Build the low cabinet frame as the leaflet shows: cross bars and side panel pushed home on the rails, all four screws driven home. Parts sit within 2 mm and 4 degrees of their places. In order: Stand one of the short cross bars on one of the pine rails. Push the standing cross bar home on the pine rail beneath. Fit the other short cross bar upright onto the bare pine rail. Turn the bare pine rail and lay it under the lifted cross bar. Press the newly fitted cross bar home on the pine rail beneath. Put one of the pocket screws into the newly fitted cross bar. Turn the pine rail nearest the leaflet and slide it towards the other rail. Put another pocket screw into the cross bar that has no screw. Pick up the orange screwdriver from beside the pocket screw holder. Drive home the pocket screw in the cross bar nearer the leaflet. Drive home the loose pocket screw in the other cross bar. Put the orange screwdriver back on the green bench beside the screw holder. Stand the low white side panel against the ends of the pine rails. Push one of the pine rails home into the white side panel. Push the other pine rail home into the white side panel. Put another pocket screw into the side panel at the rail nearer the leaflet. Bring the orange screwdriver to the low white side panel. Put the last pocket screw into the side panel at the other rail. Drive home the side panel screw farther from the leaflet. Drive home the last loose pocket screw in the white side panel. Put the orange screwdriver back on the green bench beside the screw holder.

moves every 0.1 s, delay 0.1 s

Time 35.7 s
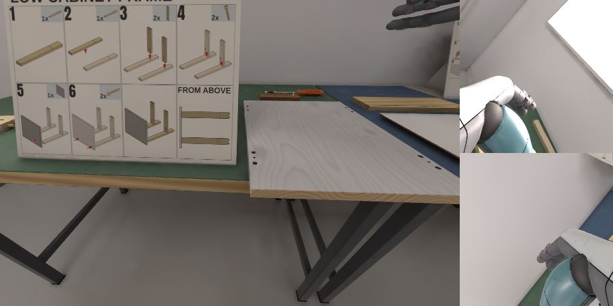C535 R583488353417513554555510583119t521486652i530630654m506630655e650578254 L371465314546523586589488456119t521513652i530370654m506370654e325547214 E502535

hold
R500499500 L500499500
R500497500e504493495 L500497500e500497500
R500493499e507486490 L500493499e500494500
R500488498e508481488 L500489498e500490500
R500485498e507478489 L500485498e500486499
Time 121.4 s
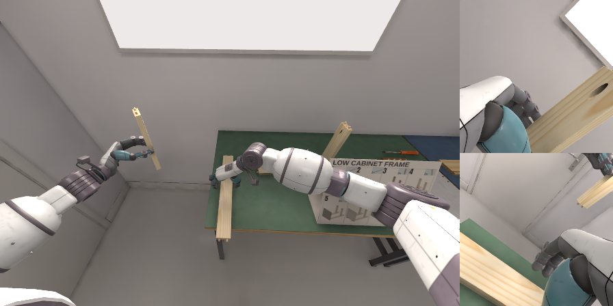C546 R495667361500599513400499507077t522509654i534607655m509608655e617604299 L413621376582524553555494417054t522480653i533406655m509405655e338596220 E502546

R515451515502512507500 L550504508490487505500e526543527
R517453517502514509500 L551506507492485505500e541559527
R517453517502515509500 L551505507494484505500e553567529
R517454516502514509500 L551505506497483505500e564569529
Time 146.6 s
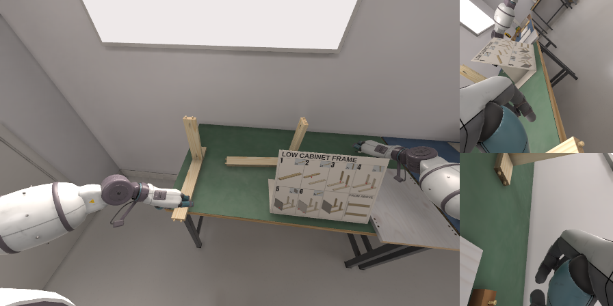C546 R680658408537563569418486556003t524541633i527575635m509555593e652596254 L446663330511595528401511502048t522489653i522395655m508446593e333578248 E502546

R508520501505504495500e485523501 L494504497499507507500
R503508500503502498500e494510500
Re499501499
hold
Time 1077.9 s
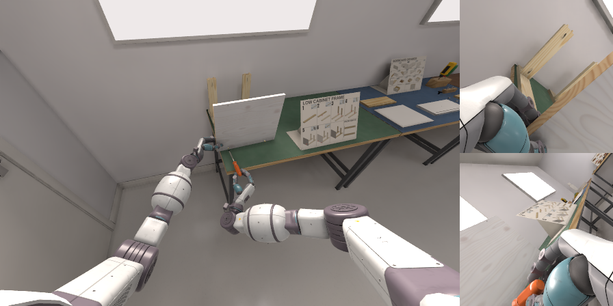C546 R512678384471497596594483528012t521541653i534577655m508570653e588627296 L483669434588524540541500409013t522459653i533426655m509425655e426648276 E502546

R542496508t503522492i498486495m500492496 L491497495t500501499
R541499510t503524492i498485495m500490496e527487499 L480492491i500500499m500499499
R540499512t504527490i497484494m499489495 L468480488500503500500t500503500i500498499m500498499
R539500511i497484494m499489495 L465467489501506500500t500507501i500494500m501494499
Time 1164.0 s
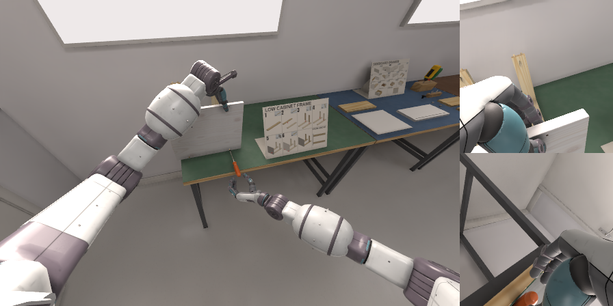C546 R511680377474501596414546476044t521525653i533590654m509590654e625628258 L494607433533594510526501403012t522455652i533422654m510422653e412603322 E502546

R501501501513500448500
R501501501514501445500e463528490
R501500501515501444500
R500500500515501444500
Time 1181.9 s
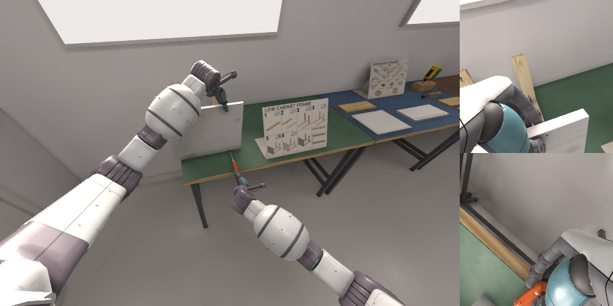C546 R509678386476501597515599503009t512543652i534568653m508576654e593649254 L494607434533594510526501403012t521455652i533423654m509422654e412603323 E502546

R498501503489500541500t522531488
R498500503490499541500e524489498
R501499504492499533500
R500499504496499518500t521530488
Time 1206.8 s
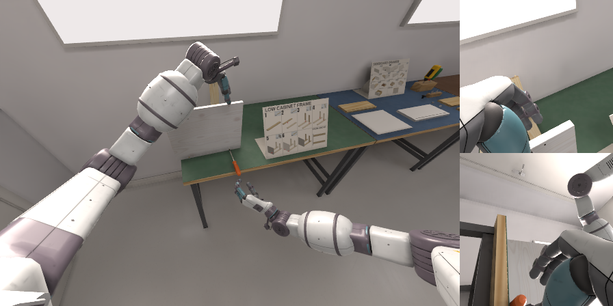C546 R517677367473510596417448482041t521527653i533588654m509589654e630615273 L497589427529594517511514402050t521477653i533407655m509407655e409597324 E502546

R530465510475495505500e537449499 L512507472515519510500
R532465512474496504500e534448499 L510519471513519511500
R533463514474498503500e532448497 L508529471512519513500
R535459517475500502500e529447496 L507537472511518514500e474509480
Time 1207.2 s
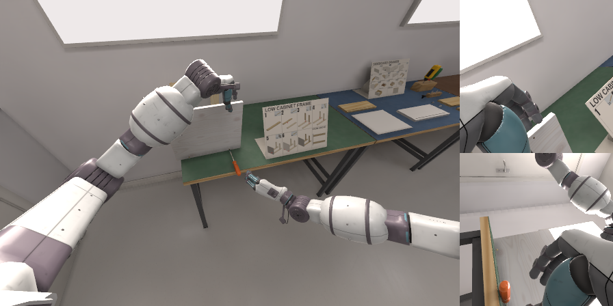C546 R529665371466540585420439497041t521527653i533588654m509589654e644597272 L501594416521593530482533407050t521477653i533407655m509407655e399601318 E502546

R537458517476501502500 L506545472510518515500e475508480
R538458517477503501500 L506551474508518515500e479508481
R538458518478505501500 L507554476507518515500e483508483
R537458517480507501500 L507553479507517515500e486506486
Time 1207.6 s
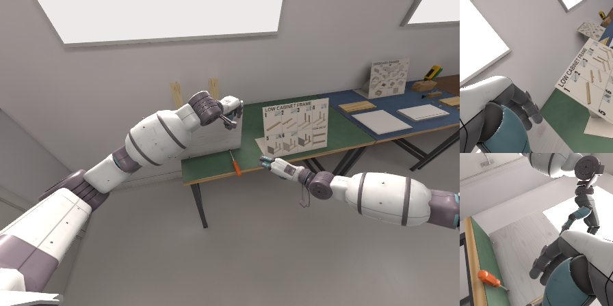C546 R544650376468565568422441520041t521527653i533588654m509589654e655576269 L503611406510592539453539421050t521477653i533407655m509407655e390605310 E502546

R536458517483509501500 L507553481507517516500e489504489
R533461515485510501500 L508550483506517515500e492502493
R531463514487510502500 L508548484504516514500e495500496
R530464513488511503500 L508548484503516514500e497499499
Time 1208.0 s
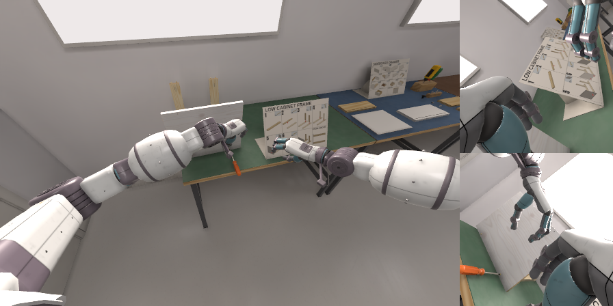C546 R559634382474580555427447543041t521527653i533588654m509589654e661562264 L506632399500588547428532438050t521477653i533407655m509407655e386607305 E502546

R532461514489513503500 L508549484503517515500e499497502
R534460514489515503500 L509551483501518516500e502494506
R535456515491517504500 L509551483499518517500e506491511
R533456515492519505500 L508546485497517516500
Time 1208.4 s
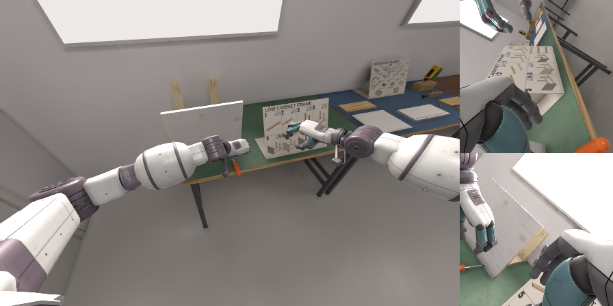C546 R572618387480587546439452563041t521527653i533588654m509589654e663563256 L509652392493586551410517459050t521477653i533407655m509407655e385606306 E502546

R532458514494522505500 L506540487495514513500
R530458515496524505500 L504524492496509508500
R527460514499525505500
R522465513501525504500
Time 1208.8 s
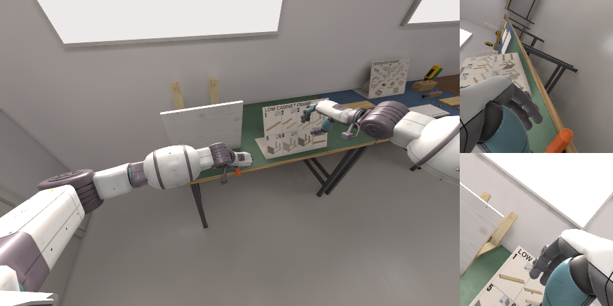C546 R585602393487589543465455582041t521527653i533588654m509589654e665561252 L511665387487586549403500474050t521477653i533407655m509407655e388603310 E502546

R518469512504525503500 L499500500
R514475511505523502500
R510483508505519501500 L500501500
R506490506504513500500
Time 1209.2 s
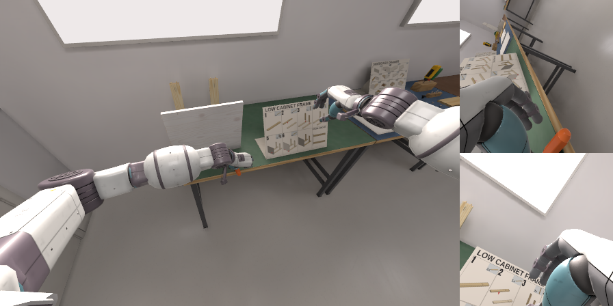C546 R593590398497587550496450586041t521527653i533588654m509589654e664564254 L511666387487586549403500474050t521477653i533407655m509407655e389603311 E502546

hold
hold
hold
hold
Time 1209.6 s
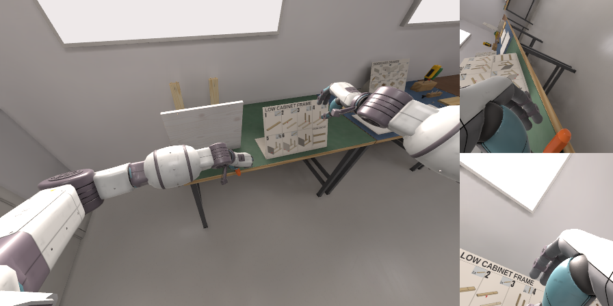C546 R594588399501585553503447585041t521527653i533588654m509589654e663566256 L511666387487586549403500474050t521477653i533407655m509407655e389603311 E502546

R499500500
R499500500
hold
R499500500
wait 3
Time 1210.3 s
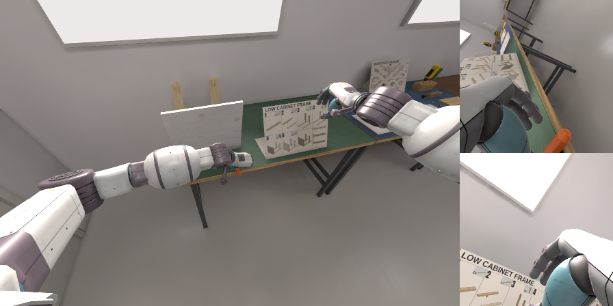C546 R594588399502585553503447585041t521527653i533588654m509589654e663566256 L511666387487586549403500474050t521477653i533407655m509407655e389603311 E502546

L498505506493500498500t500499500i500501500m500501500
L496510513487500497500
R500500500 L494513519483500496500
L495515520481500495500
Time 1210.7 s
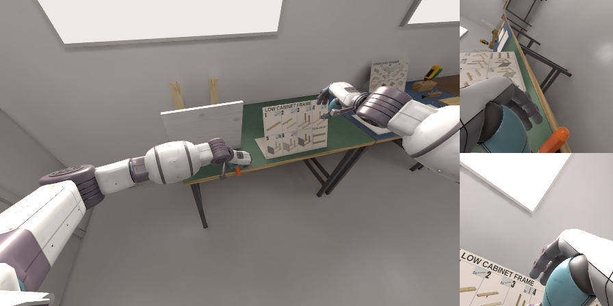C546 R594587399502585553503447585041t521527653i533588654m509589654e663566256 L510668390489592539403500474049t521477653i533407655m509407655e389600313 E502546

L494516520483500495500
L495517518486500495500
L497516511492500497500
L498511504
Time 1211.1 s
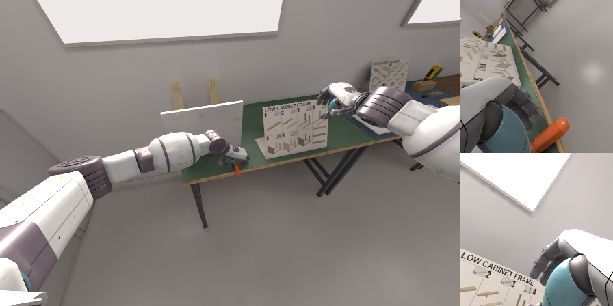C546 R594588399502585552503448585041t521527653i533588654m509589654e663566256 L508676396495598518403500474049t521476653i533407655m509407655e394596318 E502546

L500505500
L500502500
hold
hold
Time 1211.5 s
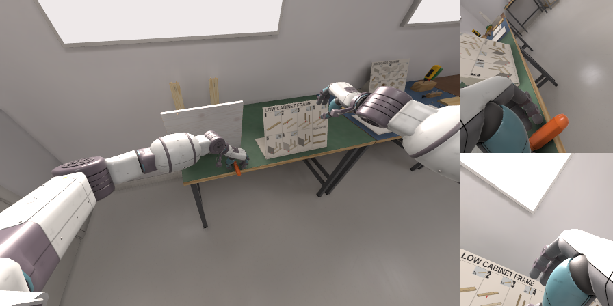C546 R594587399502585553503447585041t521527653i533588654m509589654e663566256 L508678397496598517403500474048t521476653i533407655m509408655e396598318 E502546

hold
L500500498t500499500i500501500m500501500
L500500497t500495499i500503499m500503499
Lt500499500i500502500m500501500
Lt500496500i500505500m500504500
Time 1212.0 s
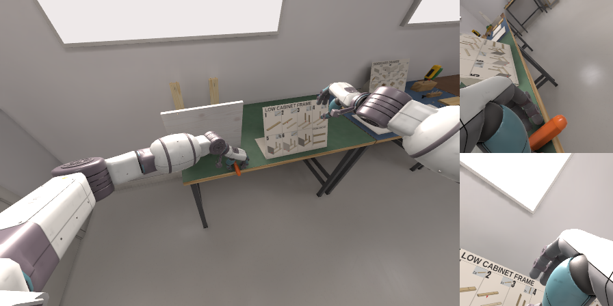C546 R594588399502585553503447585041t521527653i533588654m509589654e663566256 L508678396496598517403500474045t521474653i533409654m509409654e396598318 E502546

Lt500497500m500504500
Lt500496500i500505500m500505500
Lt500496500i500505500m500505500
Li500505500m500504500
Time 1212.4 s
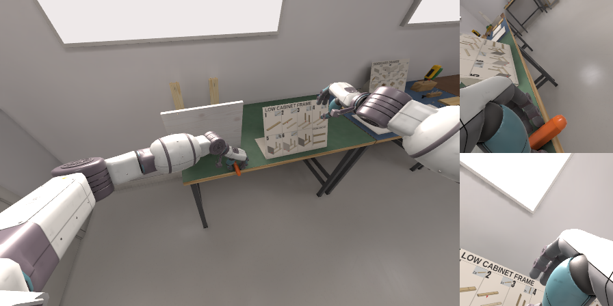C546 R594588399502585553503447585041t521527653i533588654m509589654e663566256 L508678396496598517403500474037t521471653i533414655m509414654e395598318 E502546

Lt500497500i500505500m500505500
Lt500497500i500505500m500505500
Lt500496500i500505500m500505500
Lt500496500i500505500m500505500
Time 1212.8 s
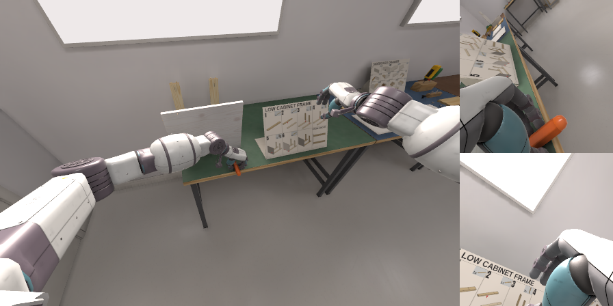C546 R594588399502585553503447585041t521527653i533588654m509589654e663566256 L508678396496598517403500474027t522467653i533420655m509419654e396598318 E502546

Lt500496500i500505500m500505500
Lt500496500i500505500m500505500
Lt500499500i500501500m500501500
Lt500491497i499504498m500503498
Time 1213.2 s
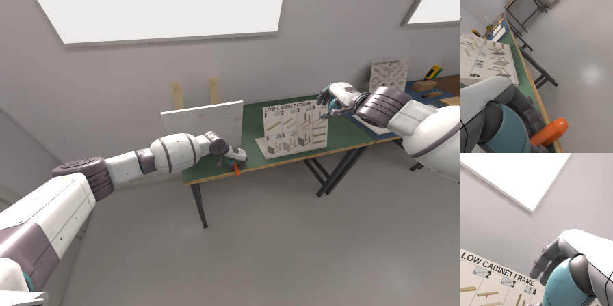C546 R594588399502585553503447585041t521527653i533588654m509589654e663566256 L508678396496598517403500474021t522465654i534425655m509424655e396598318 E502546

Lt501483495i499507497m500507496
Lt502479494i499510497m500509496
Li499509497
Lt502480494i498510497m499509496
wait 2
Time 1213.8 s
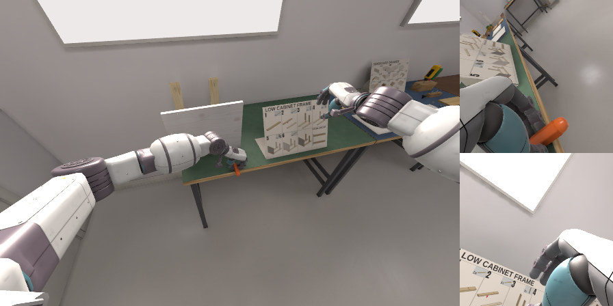C546 R594588399502585553503447585041t521527653i533588654m509589654e663566256 L508678396496598517403500474018t522463653i533425654m509424654e396598318 E502546

hold
L501499496e499496501
L502497493500499500500
L503490493500495500500
L502485496500490500500
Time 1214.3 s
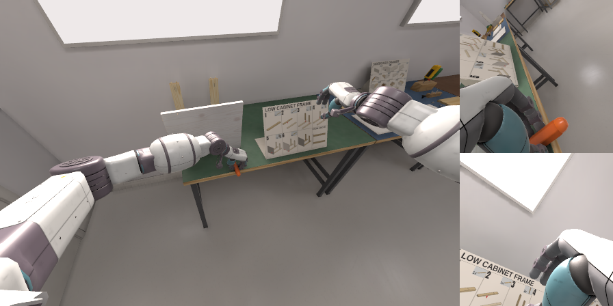C546 R594588399502585553503447585041t521527653i533588654m509589654e663566256 L509677395495598517404500473018t522463653i533425654m509424654e395597318 E502546

L501480500500487500500
L500477501500486500500
L499472499501483500500
L496465497504479499500
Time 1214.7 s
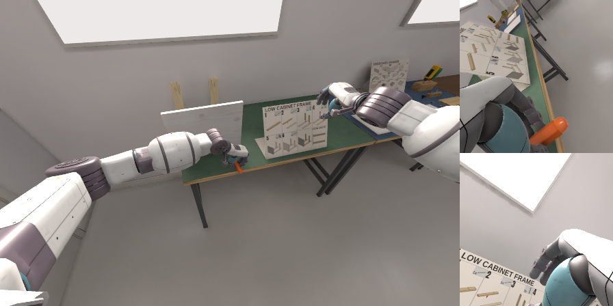C546 R594588399501585553503447585041t521527653i533588654m509589654e663566256 L509669394493598516410500456018t522463653i533425654m509424654e393597317 E502546

L491457493508477496500
L486453490510478495500
L482451490511479494500e478506482
L481450492510481493500e480503484
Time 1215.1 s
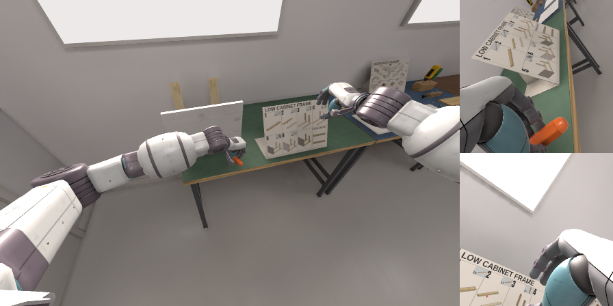C546 R594588399501585553503447585041t521527653i533588654m509589654e663566256 L505652392492597523428511432018t522463653i533425654m509424654e387599312 E502546

L479451496509483492500e481501486
L478451499508484493500e484499489
L478451502507485493500e487497493
L478450505507485494500e490494496
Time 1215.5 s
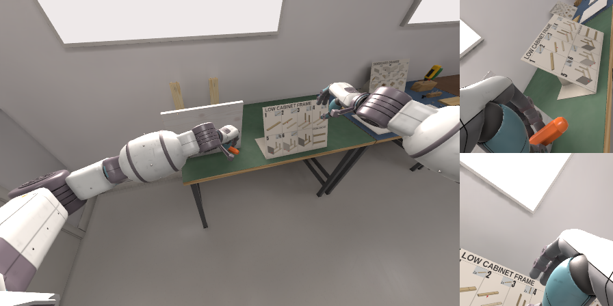C546 R594588399501585552503448585041t521527653i533588654m509589654e663566256 L497631391496594534448527419018t522463653i533425654m509424654e379599306 E502546

L478451507506485495500e493492499
L477451508506485495500e496491502
L477452509506485496500e499491505
L477454510506484498500e502491508
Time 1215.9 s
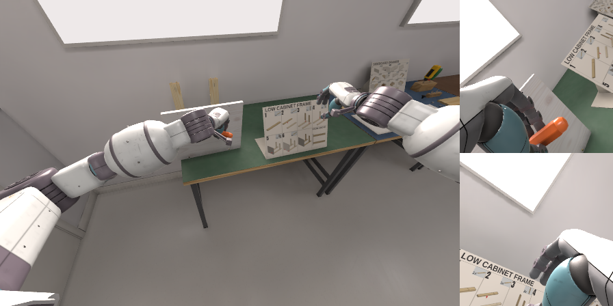C546 R594588399501585553503447585041t521527653i533588654m509589654e663566256 L487611394497591541468538413018t522463653i533425654m509424654e376597305 E502546

L477453512507483499500e506490511
L477455512508483500500e508490512
L480464510508485501500e508492512
L485472507507488502500e508494510
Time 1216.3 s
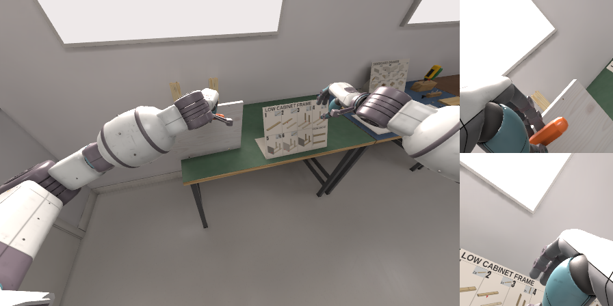C546 R594588399502585552503448585041t521527653i533588654m509589654e663566256 L478593399489587548490547412018t522463653i533425654m509424654e377593308 E502546

L491485504504492502500e506496507
hold
hold
hold
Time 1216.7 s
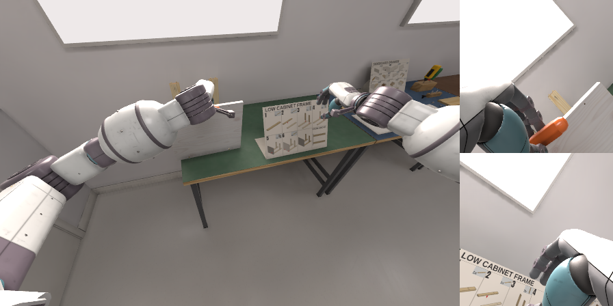C546 R594588399502585552503448585041t521527653i533588654m509589654e663566256 L474587400484584551497551414018t522463653i533425654m509424654e379591311 E502546

hold
hold
B500499500
B501497500
B502496501
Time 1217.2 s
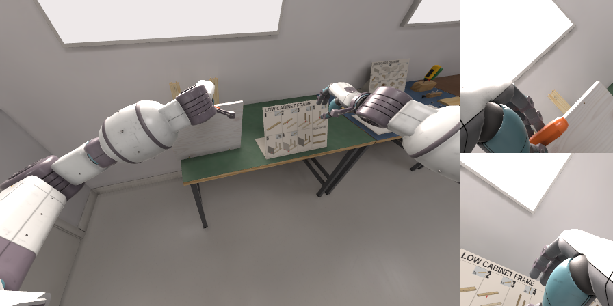C546 R594588399502585553503447585041t521527653i533588654m509589654e663566256 L474588400483584551497551414018t522463653i533425654m509424654e379591311 E502546

B503494501
B503493501
B503491501
B504490501
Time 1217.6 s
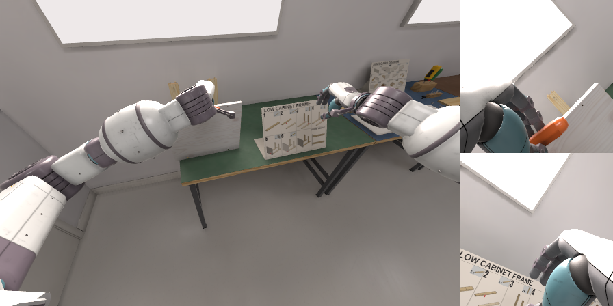C546 R594588399502585552503448585041t521527653i533588654m509589654e662566256 L474588400483584551497551414018t522463653i533425654m509424654e379591311 E502546

B505489502
B505487502
B506486502
B506484502
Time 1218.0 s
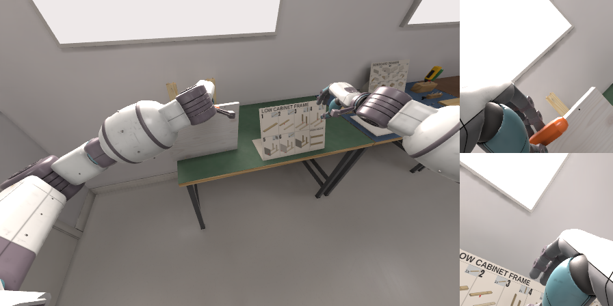C546 R594588399502585553503447585041t521527653i533588654m509589654e662566256 L475588400483584551497551414018t522463653i533425654m509424654e378591311 E502546

B507483502
B508481502
B508480502
B509479503
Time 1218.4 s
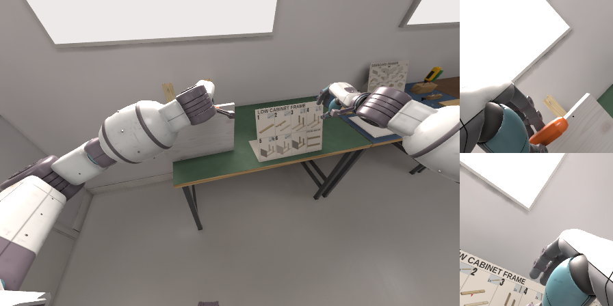C546 R594587399502585553503447585041t521527653i533588654m509589654e662566256 L474587400483584551497551414018t522463653i533425654m509424654e378591311 E502546

B509478503
B510477503
B510475503
Lm500508497 B511474504
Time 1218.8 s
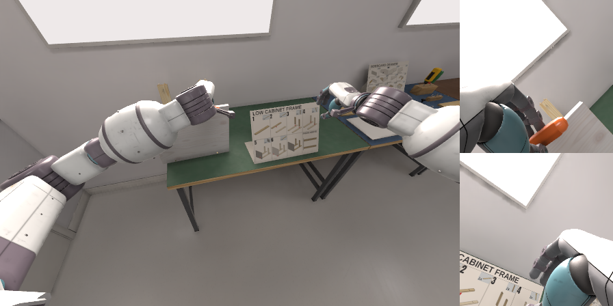C546 R594588399502585553503447585041t521527653i533588654m509589654e662566255 L474588400483584551497551414018t522463653i533425654m509424654e378591311 E502546

B511473504
B512472504
B512470504
B513469504
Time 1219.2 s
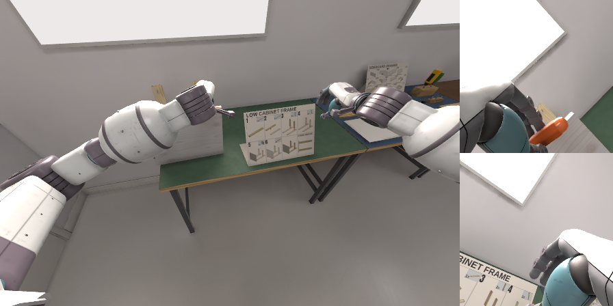C546 R594588399502585553503447585041t521527653i533588654m509589654e661566255 L474588400483584551497551414018t522463653i533425654m509424654e378591311 E502546

B513468504
B513467504
B514466505
B514466505
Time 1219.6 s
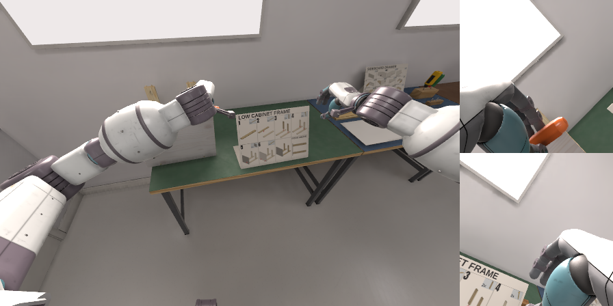C546 R594588399502585552503447585041t521527653i533588654m509589654e661566255 L474588400483584551497551414018t522463653i533425654m509424654e377591311 E502546

B515465505
B515464505
B516462505
B516461505
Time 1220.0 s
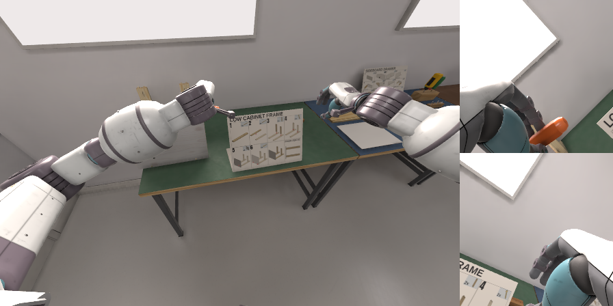C546 R594588399502585553503447585041t521527653i533588654m509589654e661566255 L474588400483584551497551414018t522463653i533425654m509424654e377591311 E502546

B516461505
B516461505
B517460506
B517459506
